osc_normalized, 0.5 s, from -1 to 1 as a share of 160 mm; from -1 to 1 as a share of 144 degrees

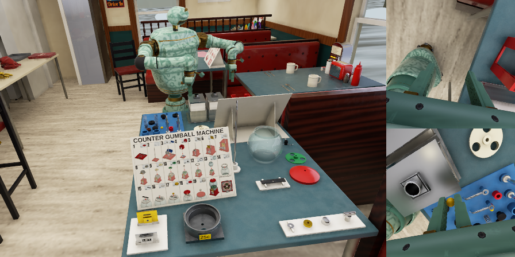R 500 -182 194, 0 0 -100, 72 -70 0, 14. L 413 265 179, 0 1 -100, 87 -49 0, 56. Base. Camera 1827 -1095 778, -73 51 -46, 59 81 -4

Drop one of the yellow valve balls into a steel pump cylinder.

[0.161, 0.792, 0.131, 0.000, 0.000, 0.000, 1.00, 0.000, 0.000, 0.000, 0.000, 0.000, 0.000, -0.01, 0.000, 0.000, 0.000]
